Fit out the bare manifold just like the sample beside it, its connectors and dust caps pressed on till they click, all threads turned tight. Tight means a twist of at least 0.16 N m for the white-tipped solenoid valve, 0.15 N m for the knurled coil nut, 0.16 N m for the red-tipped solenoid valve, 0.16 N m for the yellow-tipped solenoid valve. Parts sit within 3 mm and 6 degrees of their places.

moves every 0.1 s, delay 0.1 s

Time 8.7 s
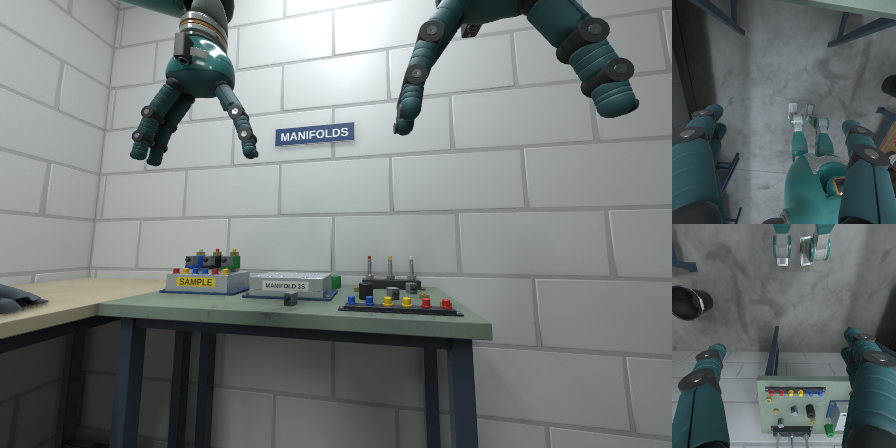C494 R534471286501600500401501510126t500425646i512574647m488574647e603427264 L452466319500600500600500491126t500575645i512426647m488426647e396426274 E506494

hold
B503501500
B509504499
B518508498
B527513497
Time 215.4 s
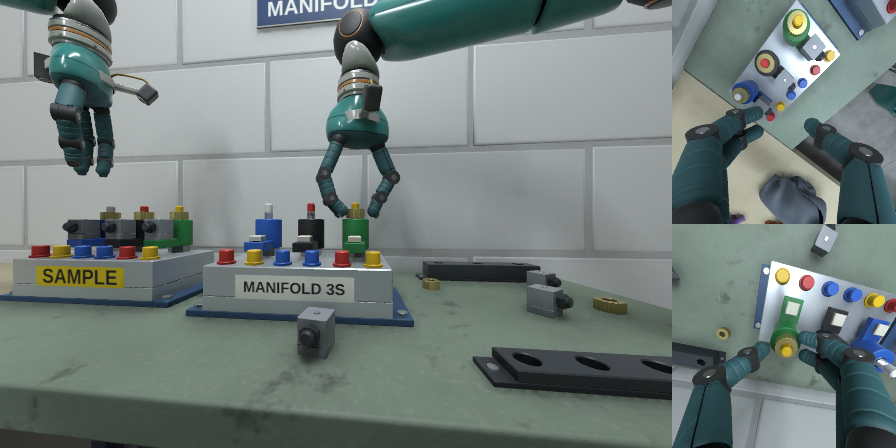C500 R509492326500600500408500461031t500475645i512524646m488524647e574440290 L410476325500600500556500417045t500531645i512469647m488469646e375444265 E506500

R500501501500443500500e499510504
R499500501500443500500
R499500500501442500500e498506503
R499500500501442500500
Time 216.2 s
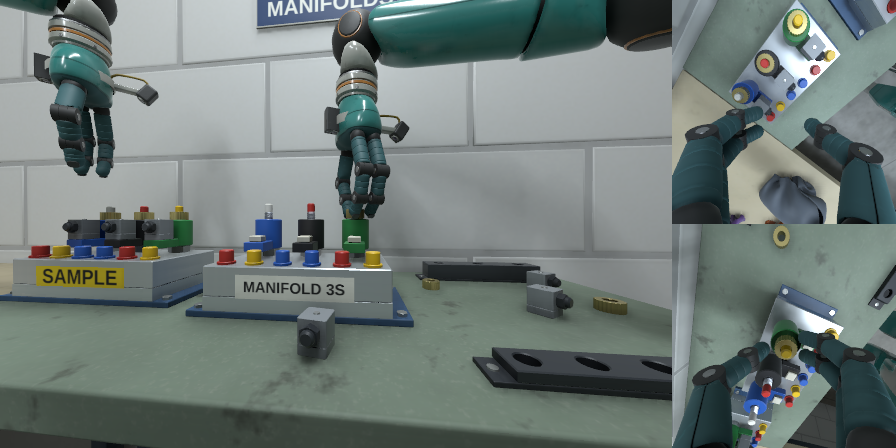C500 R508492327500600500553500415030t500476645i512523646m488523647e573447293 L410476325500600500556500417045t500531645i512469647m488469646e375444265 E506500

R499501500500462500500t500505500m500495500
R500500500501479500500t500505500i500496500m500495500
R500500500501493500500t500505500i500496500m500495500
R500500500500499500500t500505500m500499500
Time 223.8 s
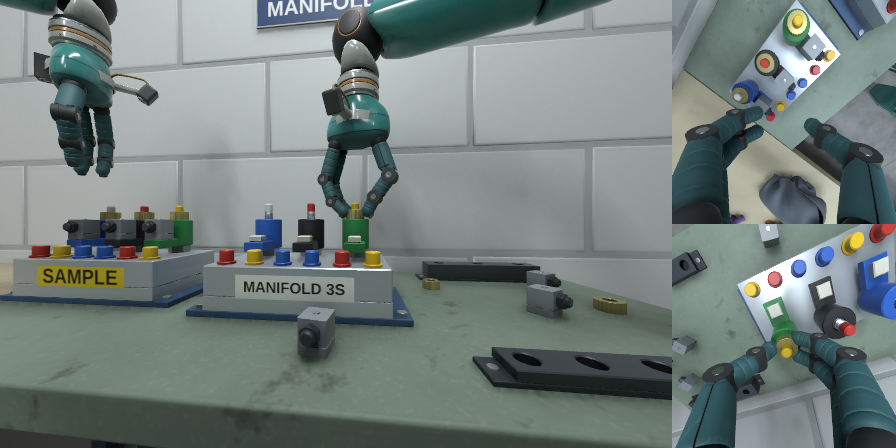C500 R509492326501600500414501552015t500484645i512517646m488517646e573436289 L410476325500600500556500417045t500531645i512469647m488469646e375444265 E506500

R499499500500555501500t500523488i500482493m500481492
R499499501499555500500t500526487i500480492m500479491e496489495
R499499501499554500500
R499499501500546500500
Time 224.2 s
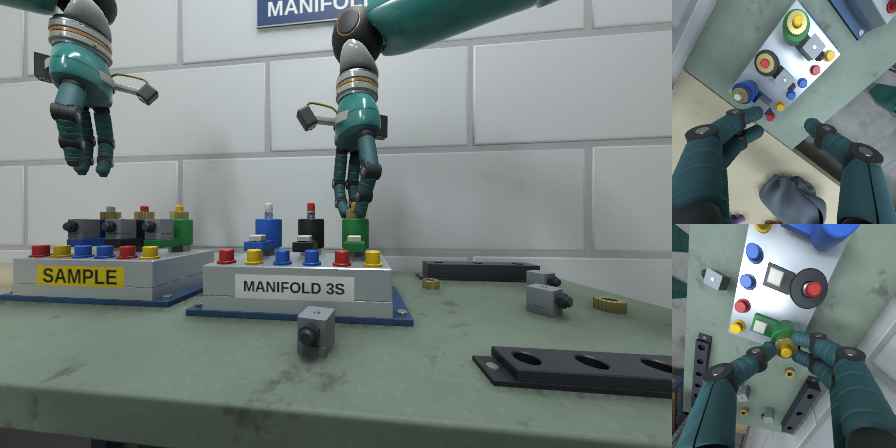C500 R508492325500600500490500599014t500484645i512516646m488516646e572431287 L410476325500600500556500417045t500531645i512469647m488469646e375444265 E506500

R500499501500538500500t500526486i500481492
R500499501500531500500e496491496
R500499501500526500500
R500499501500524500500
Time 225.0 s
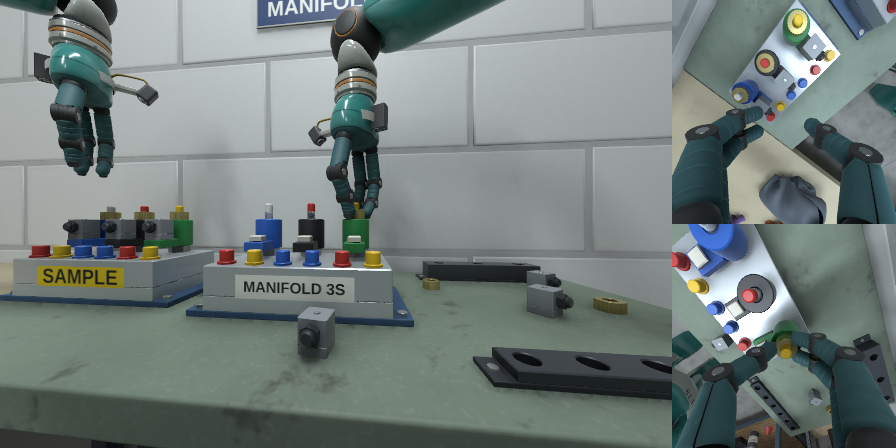C500 R508492325500600500554500584014t500484645i512515646m488516646e570427285 L410476325500600500556500417045t500531645i512469647m488469646e375444265 E506500

hold
R501499501500510500500
R501499501500519500500
R501499501500522500500
R501499501500521500500e497493496
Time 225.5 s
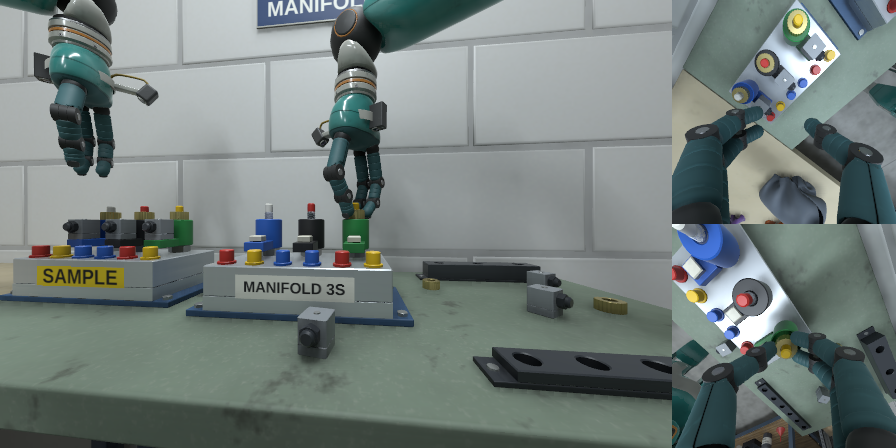C500 R508492326500600500565500576014t500484645i512515646m488516646e570427285 L410476325500600500556500417045t500531645i512469647m488469646e375444265 E506500

R501499501500513500500
Ri500484493m500478491
hold
hold
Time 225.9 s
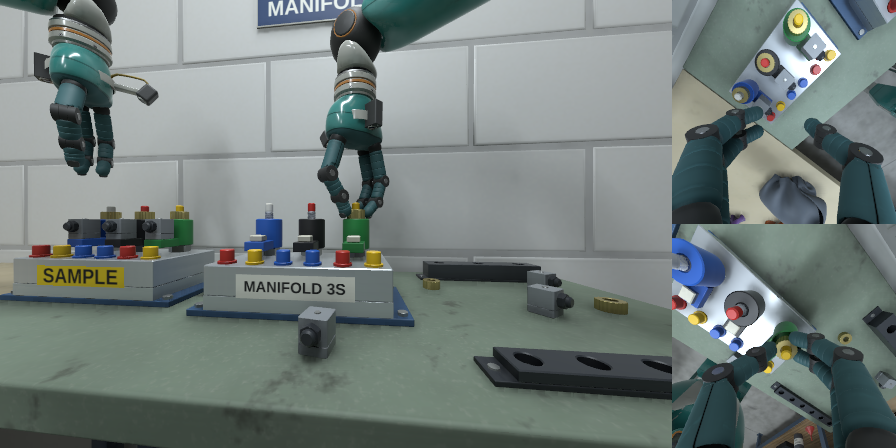C500 R508492326500600500579500562014t500484645i512514646m488517646e569425284 L410476325500600500556500417045t500531645i512469647m488469646e375444265 E506500

R502499500500509500500
R502499500500519500500
R502499500500524499500
R502499499499525499500i500487494m500476489
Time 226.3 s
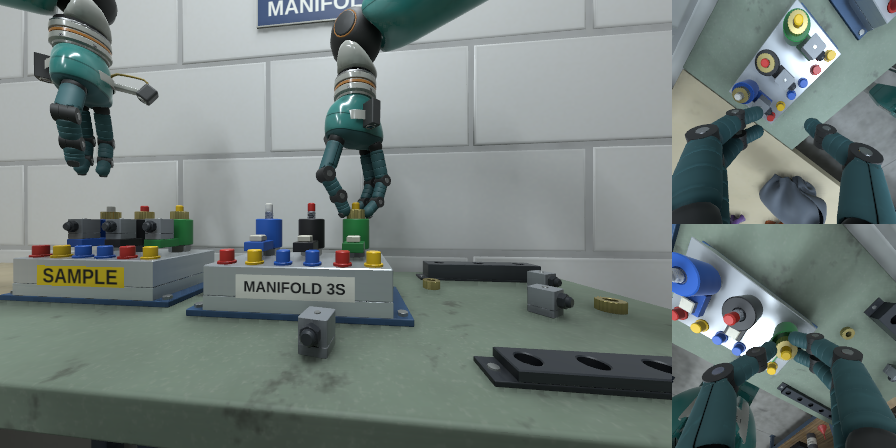C500 R508492326499600500586500551013t500484645i512512645m488518647e568424283 L410476325500600500556500417045t500531645i512469647m488469646e375444265 E506500

R502499499499524500500
R502499498500521500500e497493496
R502499497500513500500i500491496m500474489
hold
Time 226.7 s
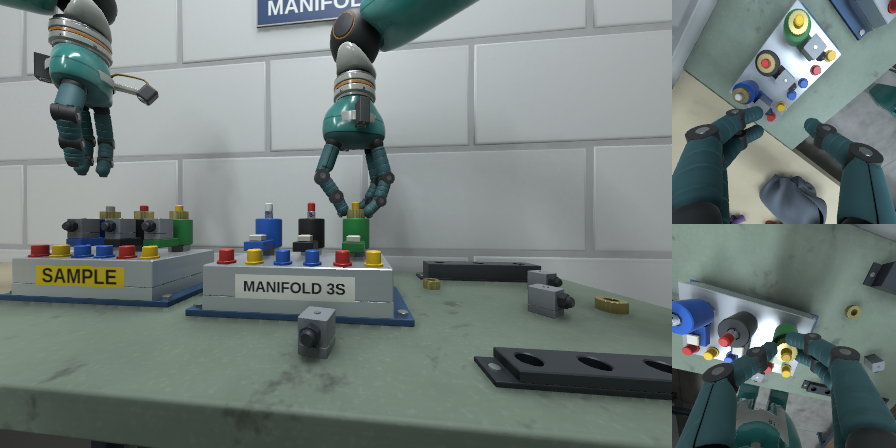C500 R508492327500600500598500519012t500485645i512510645m488519647e567423282 L410476325500600500556500417045t500531645i512469647m488469646e375444265 E506500

hold
Rt500519491i500494497m500479492
Rt500507497i500498499m500493498
Rt500499500i500501500m500501500
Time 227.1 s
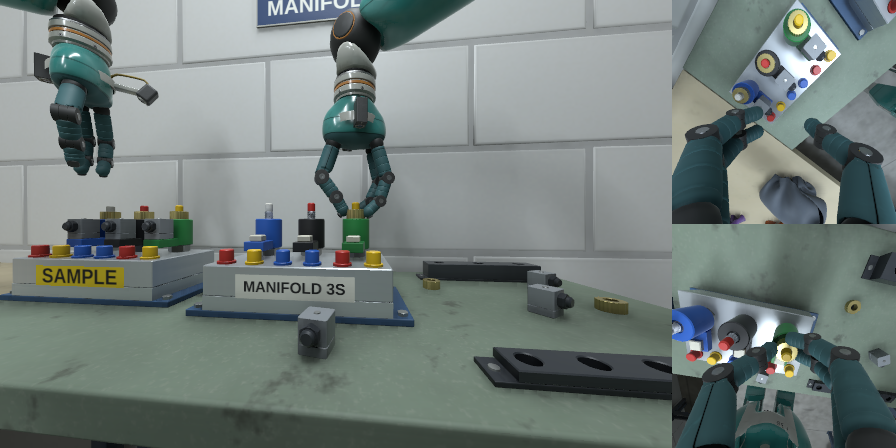C500 R508492327500600501599500515013t500484645i512510645m488519647e567422282 L410476325500600500556500417045t500531645i512469647m488469646e375444265 E506500

Rt500498500i500502500m500502500
Rt500498500i500503500m500503500
Rt500497500i500504500m500504500
Rt500495500i500511501
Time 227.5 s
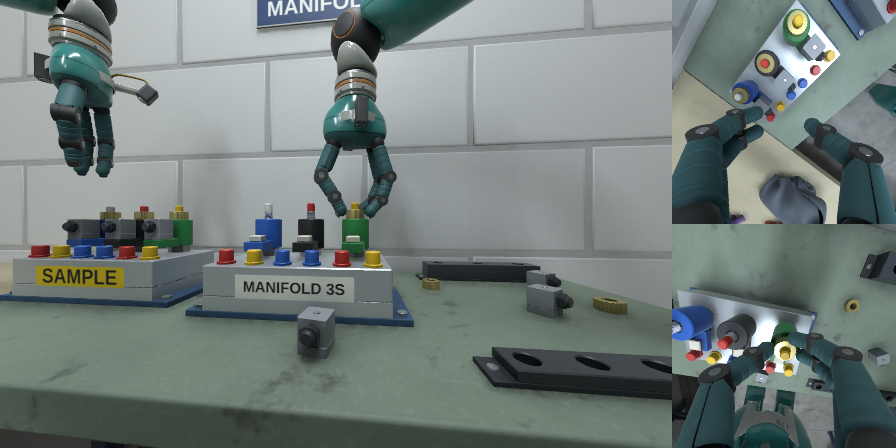C500 R508492327500600500599500514020t500480645i512513645m488522647e567422282 L410476325500600500556500417045t500531645i512469647m488469646e375444265 E506500

Rt500494500i500512501
Rt500496500i500510501m500500499
Rt500499500i500503500
R500501500500498500500
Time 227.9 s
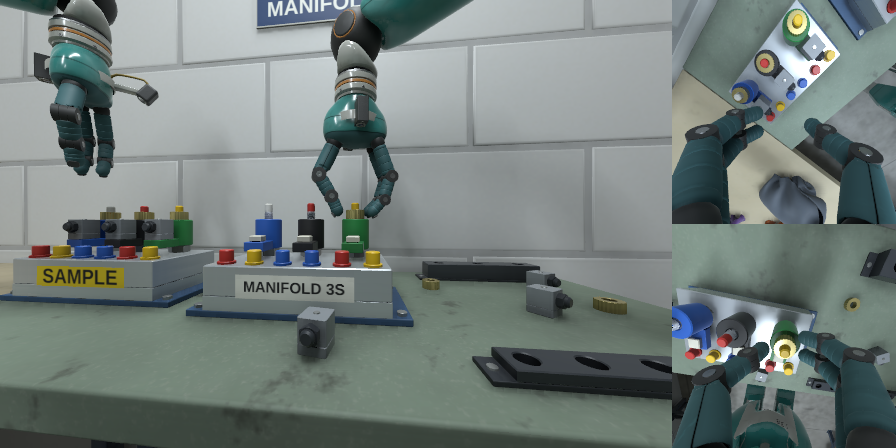C500 R508492326500600500599500514032t500475645i512524646m488524647e567422282 L410476325500600500556500417045t500531645i512469647m488469646e375444265 E506500

R500500499500486500500i500499500
R500500499500472500500
R500500500500466500500e503506504
R501500500500468499500t500504500i500497500m500496500
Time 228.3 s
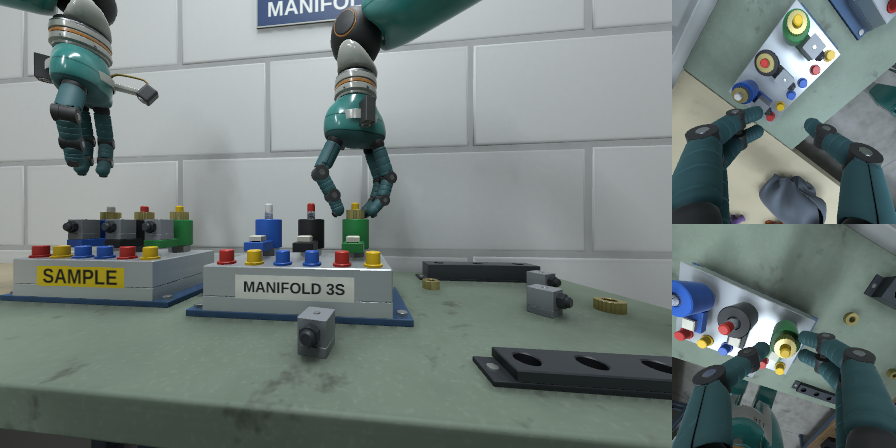C500 R508492326500600500588500547031t500475645i512524646m488523646e568424283 L410476325500600500556500417045t500531645i512469647m488469646e375444265 E506500

R500500500500480500500t500505500i500496500
Rt500505500m500496500
Rt500505500i500496500m500496500
Rt500502500i500496500m500496500
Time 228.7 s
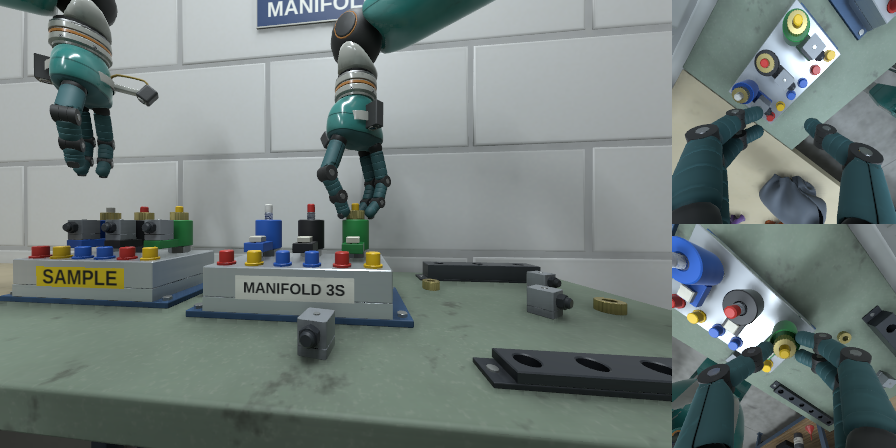C500 R508492326500600500578500562022t500480645i512520646m488519646e569426284 L410476325500600500556500417045t500531645i512469647m488469646e375444265 E506500

Rt500499500i500496500m500496500
Ri500496500m500500501
Ri500496501m500501500
Ri500496501
Rt500506498i500497499m500495498
Rt500513495i500493496m500490496
Rt500514495i500492496m500489497
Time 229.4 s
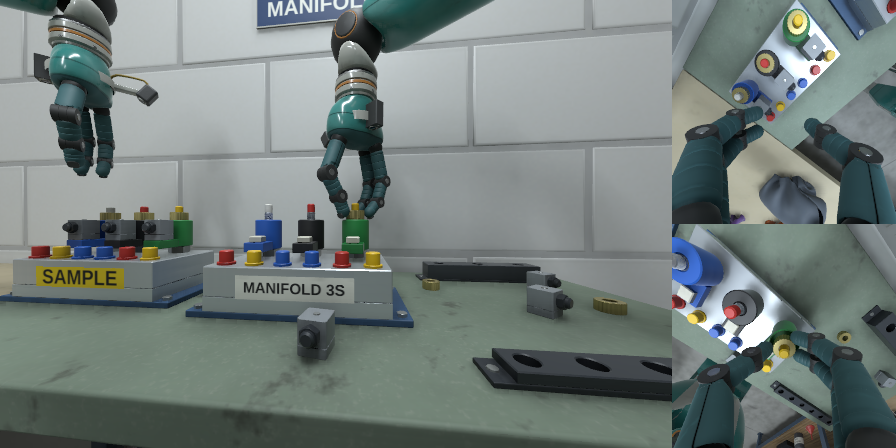C500 R508492326500600500579500562017t500481645i512515647m488516646e569426284 L410476325500600500556500417045t500531645i512469647m488469646e375444265 E506500

Rt500515494i500489495m500489496
Rt500517493i500488495m500487495
Rt500518493i500487495m500486495
Rm500485495
R500499500500501500500i500487495
R500499499500507500500
R501499499500513500500
R501499499500518500500t500519491i500486494m500484493
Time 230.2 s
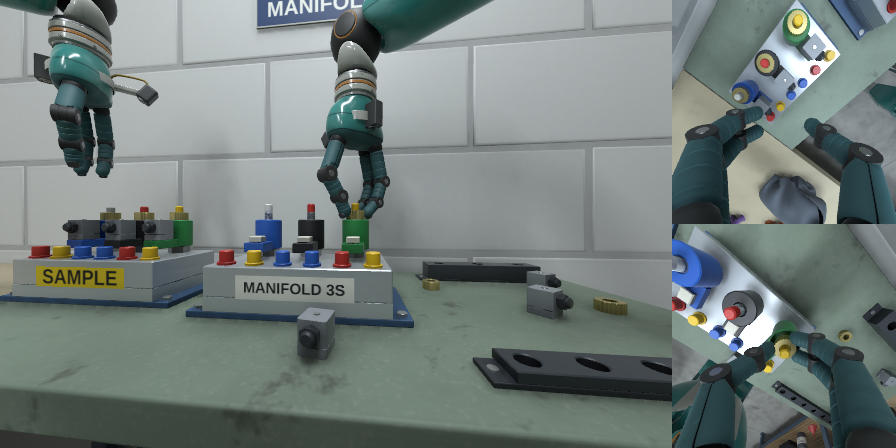C500 R508492326500600500583500556015t500482645i512514646m488516646e569425284 L410476325500600500556500417045t500531645i512469647m488469646e375444265 E506500

R501499498500520500500t500521490i500484493m500482492
R500499498500521500500t500524488i500483492m500480491e497493495
R500499498500521500500t500525488i500482492m500479491
R501499497500520500500
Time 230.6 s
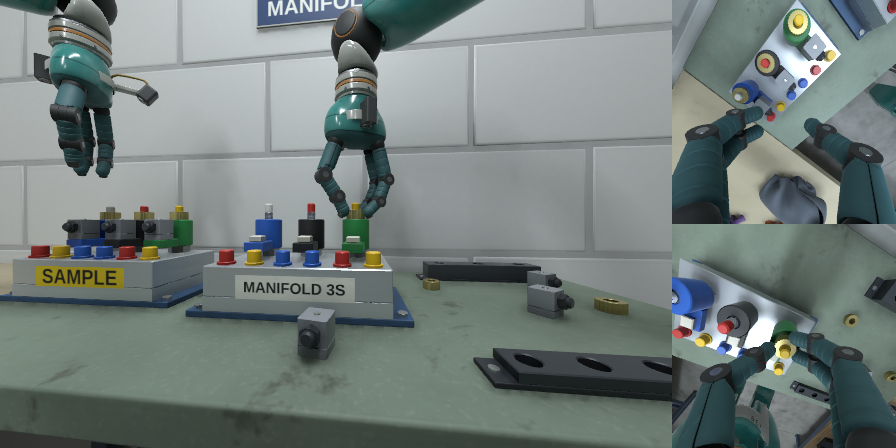C500 R508492326500600500595500530014t500483645i512513646m488516646e568423282 L410476325500600500556500417045t500531645i512469647m488469646e375444265 E506500

R501499496499517500500m500478490
R500499495499510500500i500485493
R500499495
hold
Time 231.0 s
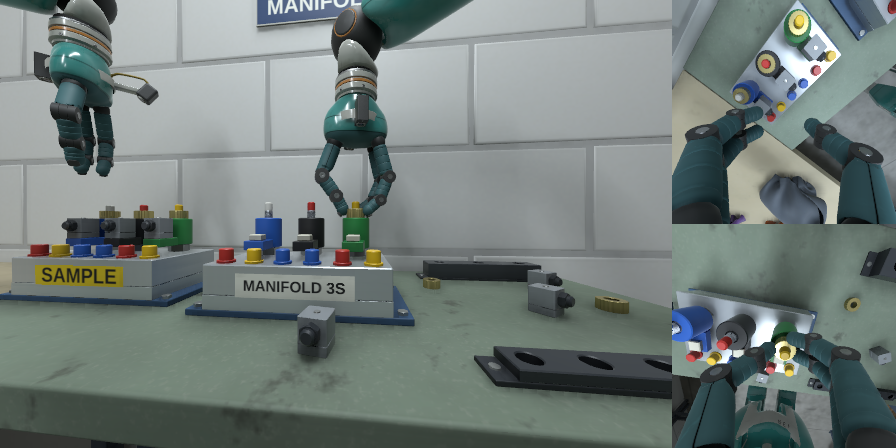C500 R508492326500600500599500512013t500483645i512511645m488516646e567422281 L410476325500600500556500417045t500531645i512469647m488469646e375444265 E506500

hold
R500499496t500513495i500493497m500488496
R500499497499499500500t500499500i500499500m500499500
R500499497500489500500t500498500i500502500m500501500
R500500497500478500500t500498500i500503500m500502500
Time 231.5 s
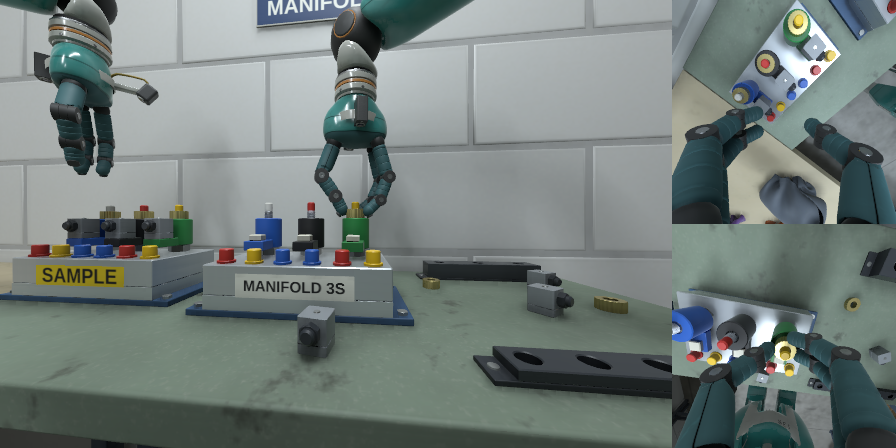C500 R508492326500600500599500515016t500481645i512512646m488518647e567422282 L410476325500600500556500417045t500531645i512469647m488469646e375444265 E506500

R501500497500473499500t500497500i500504500m500503500e502504503
R501500498500473499500t500503499i500498500m500496499
R500500499500483500500t500515495i500489497m500487496
Rt500520492i500484494m500483494
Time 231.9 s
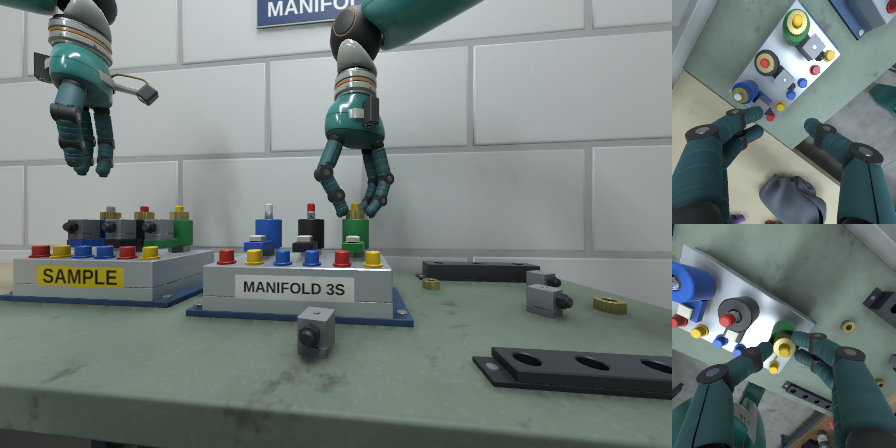C500 R508492326500600500586500551017t500481645i512515647m488516646e569425283 L410476325500600500556500417045t500531645i512469647m488469646e375444265 E506500

R500500500500499500500t500515494i500486495m500489496
Rt500517493i500484494m500488495
Rt500520491i500482492m500486494
Rt500522489i500481491m500484493
Rt500525487i500479490m500482492
Rt500524488
hold
R500500499500501500500
R501500498499507500500
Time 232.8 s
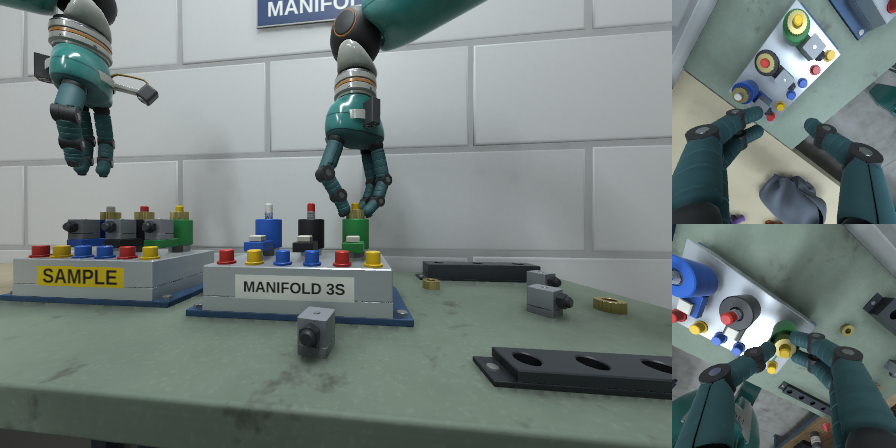C500 R508492326500600500586499551014t500483644i512514646m488515646e569425283 L410476325500600500556500417045t500531645i512469647m488469646e375444265 E506500

R502500496499514500500
R501500495500518500500e500492495
R501500495500520500500e498492495
R501500494499520500500e498494496
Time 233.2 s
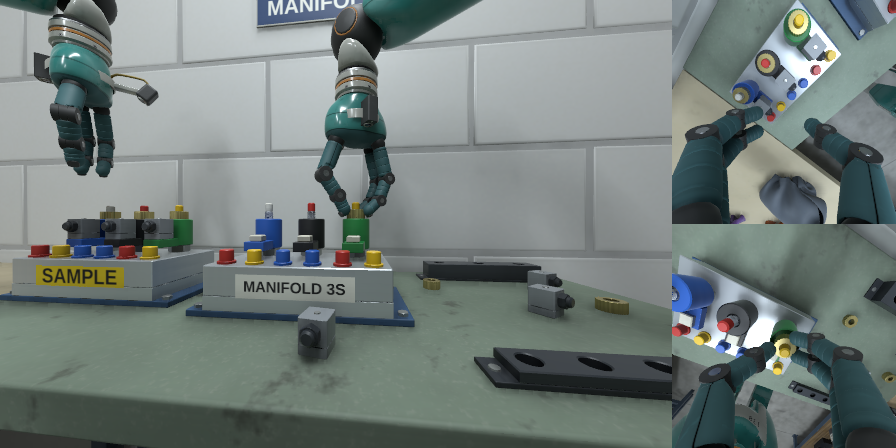C500 R508492325500600501593500536014t500483644i512514646m488515645e569423282 L410476325500600500556500417045t500531645i512469647m488469646e375444265 E506500

R500500494499518500500
R500500493499511500500
hold
hold
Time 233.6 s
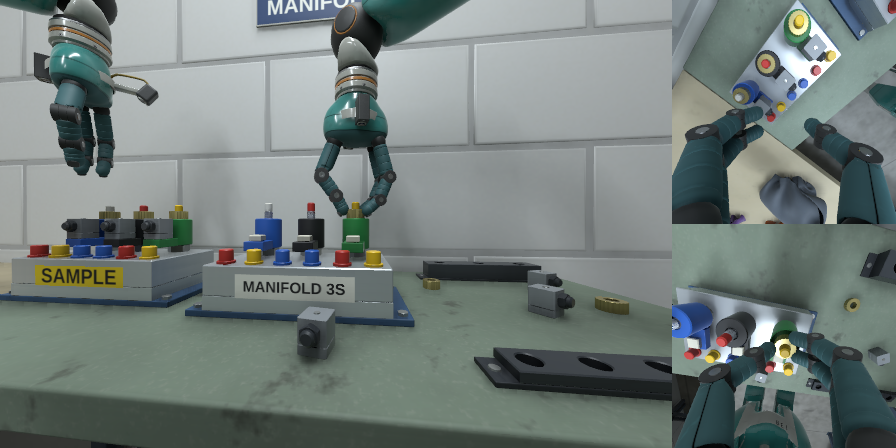C500 R508492325500600501599500514014t500483644i512513646m488515645e568421281 L410476325500600500556500417045t500531645i512469647m488469646e375444265 E506500

R500500496t500518492i500485494m500487495
R500499499t500506498i500495499m500495499
R500492499t500499500i500501500m500501500
R501485498499500500500t500498500i500502500m500501500
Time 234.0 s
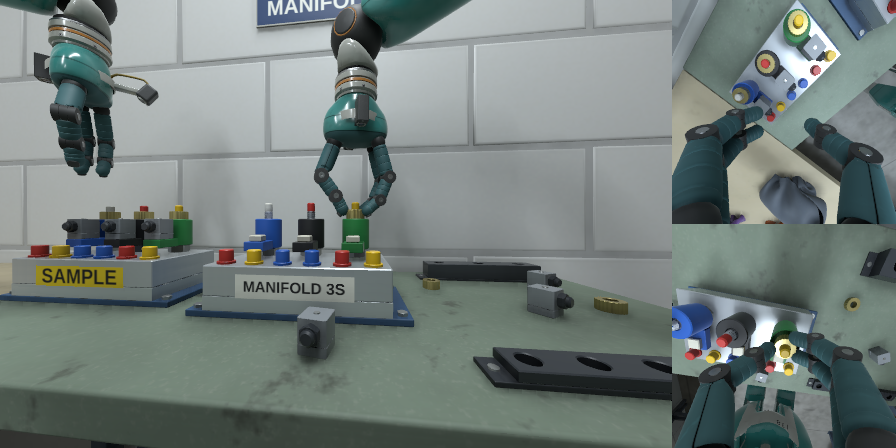C500 R508492326500600501599500514015t500482644i512513646m488516646e567422282 L410476325500600500556500417045t500531645i512469647m488469646e375444265 E506500

R508481497500493500500t500497499i500503499m500503499
R519485496500483500500t500494500i500509500m500507500
R534495495500470500500t500495501m500507501e537509498
R547506493500459500500i500507501
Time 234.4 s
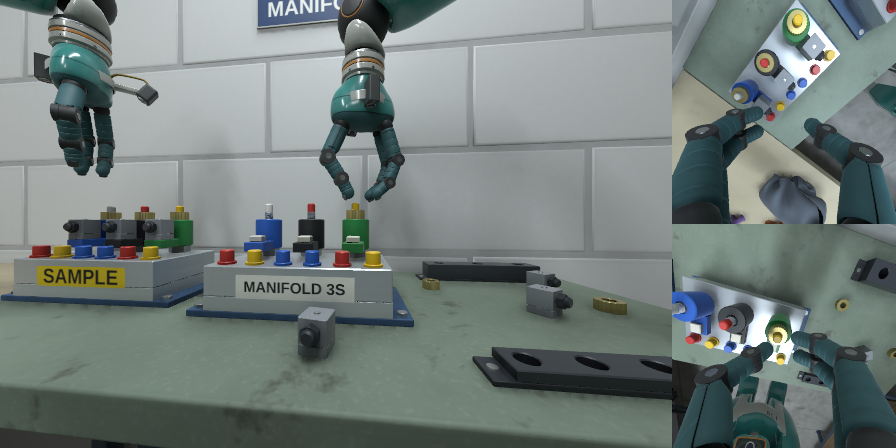C500 R512485325500600500597500526022t500479644i512518646m488519646e571420280 L410476325500600500556500417045t500531645i512469647m488469646e375444265 E506500

R554511492500453500500t500498501m500503501
R555511491500450500500m500502500
R556511491500448499500e548516481
R556511491500448499500e545515477
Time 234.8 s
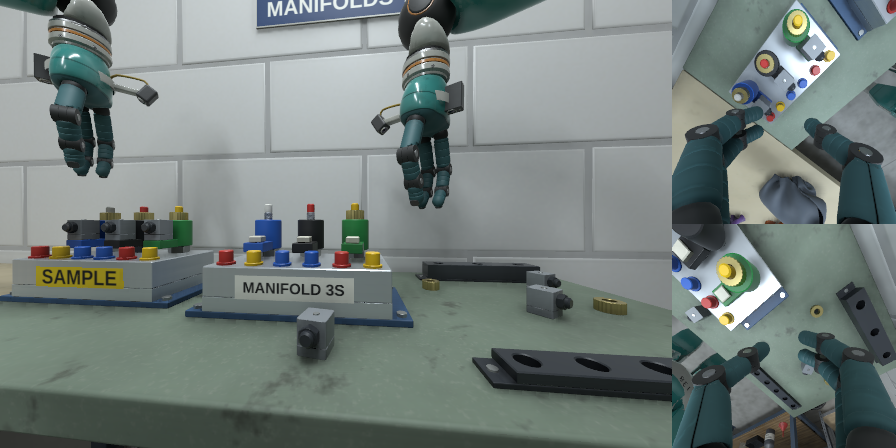C500 R537490321500600500551500586031t500475645i512524647m488524647e599430274 L410476325500600500556500417045t500531645i512469647m488469646e375445265 E506500

R557511490500448500500e543517475
R557511491500448500500e540518473
R556512491500449499500e535517472
R553512492501450499500e531516471
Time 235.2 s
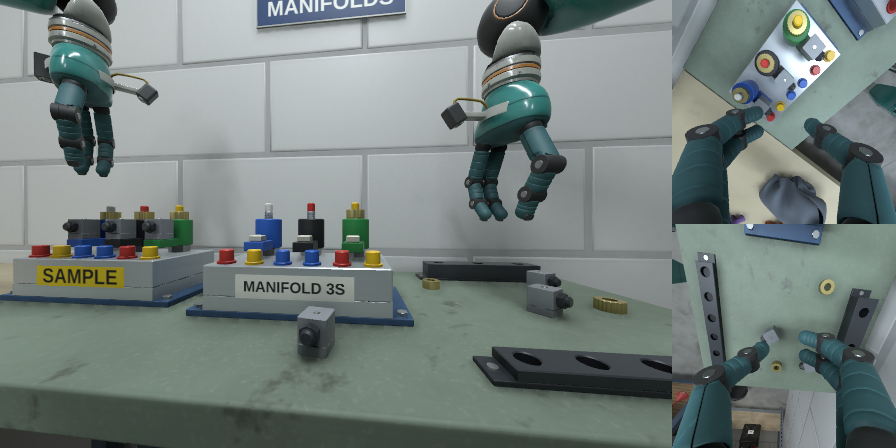C500 R559494317500600500485500599032t500475645i512524647m488524646e613435266 L410476325500600500556500417045t500531645i512469647m488469646e375444265 E506500

R549513493501454500500e526514472
R543517494500460500500
R528527496500474499500
R513536499500488499500
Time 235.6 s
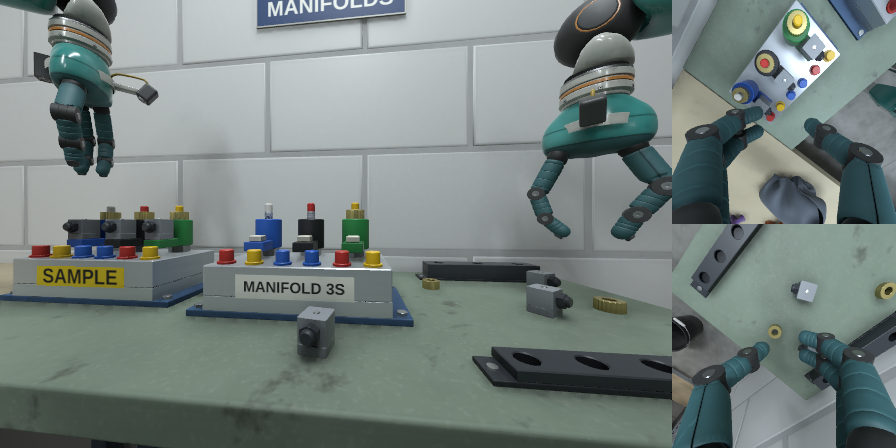C500 R582502313499600500423499563032t500475645i512524647m488524646e626444252 L410476325500600500556500417045t500531645i512469647m488469646e375444265 E506500

R503532500
R500522500500499500500
R500511500
R500504500
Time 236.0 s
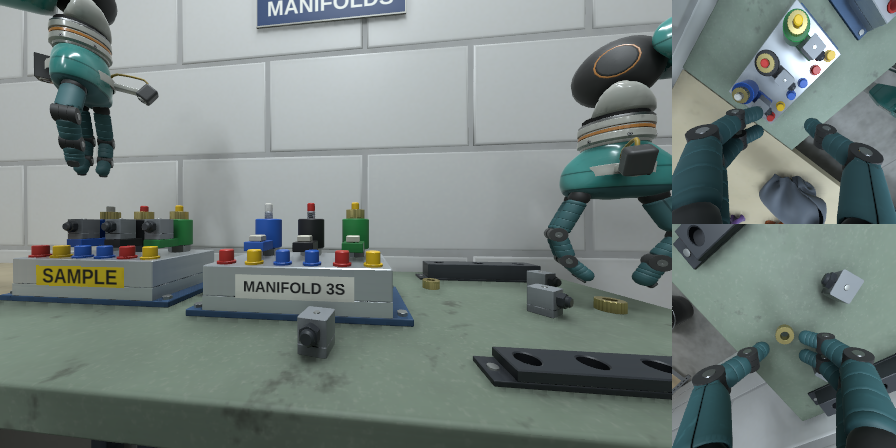C500 R584513313500600500419500558032t500475645i512524647m488524646e627447253 L410476325500600500556500417045t500531645i512469647m488469646e375444265 E506500

hold
hold
hold
R499505499
R499511498t500504500i500495500m500496500
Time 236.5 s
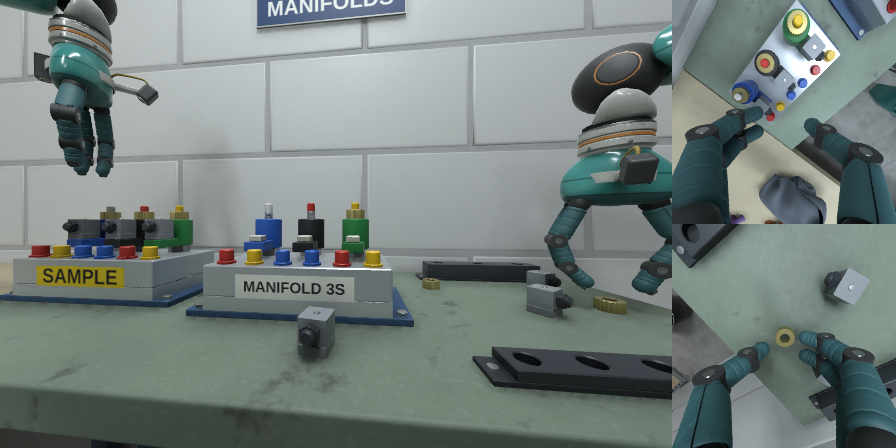C500 R584514313500600500419500558032t500475645i512524647m488524646e627447253 L410476325500600500556500417045t500531645i512469647m488469646e375444265 E506500

R499514498t500505500m500495500
R500513499i500494500
R500508500t500505500i500494500m500495500
Rt500505500i500494500m500495500
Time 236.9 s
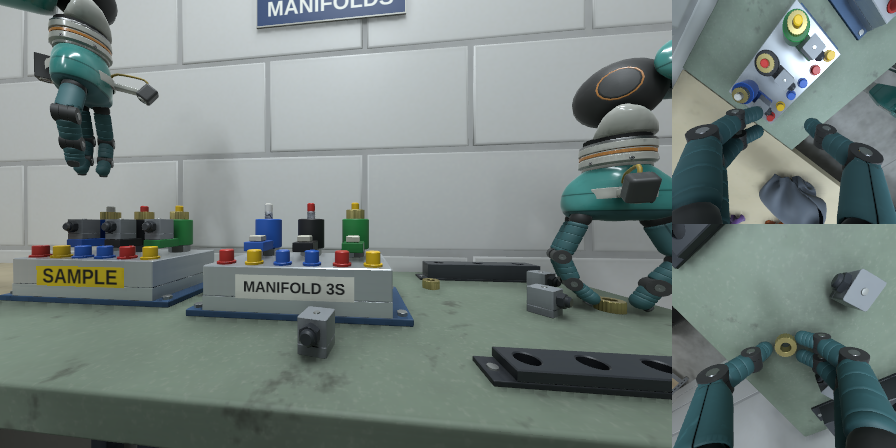C500 R584519312500600500419500558023t500479645i512520647m488520646e627449253 L410476325500600500556500417045t500531645i512469647m488469646e375444265 E506500

Rt500505500i500494500m500495500
Rt500502499i500498499m500499499
Rt500507497i500495497m500496498
R500500500t500512495i500492496m500492497
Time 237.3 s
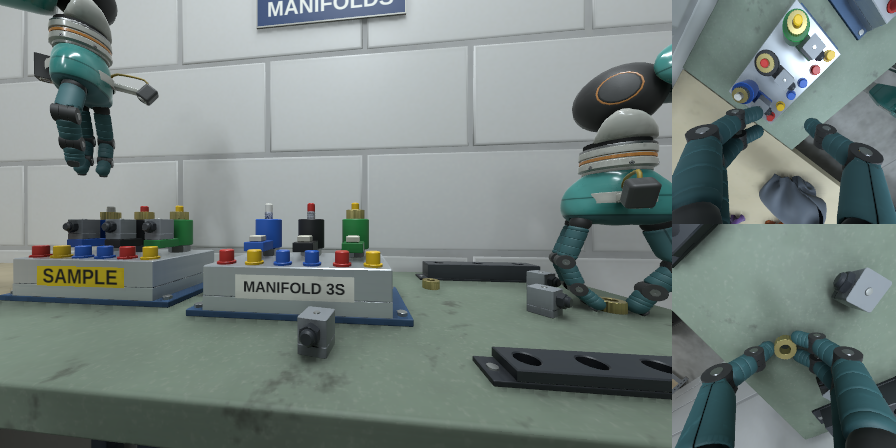C500 R584520312500600500419500558018t500482646i512516647m488518647e627449253 L410476325500600500556500417045t500531645i512469647m488469646e375444265 E506500

R500495500t500511496
R500490500t500508497i500494498m500494498
R500488500e498493499
R500490500
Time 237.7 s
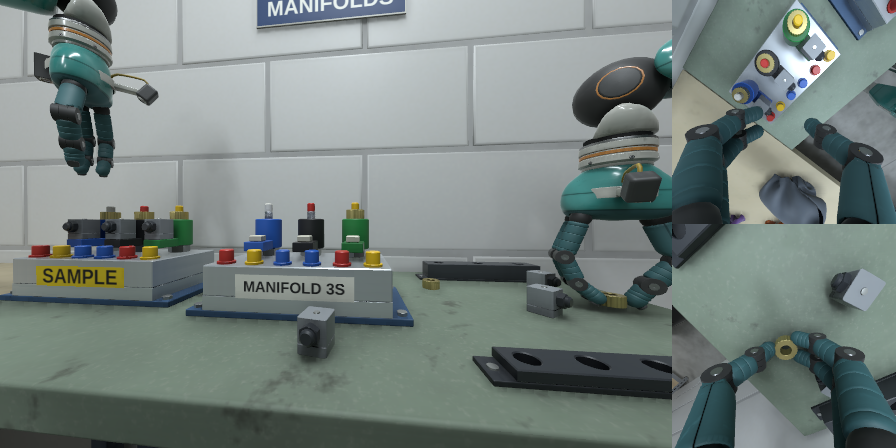C500 R584517312500600500419500558016t500483645i512515646m488517646e627447253 L410476325500600500556500417045t500531645i512469647m488469646e375444265 E506500

R500494500
R500498500
hold
hold
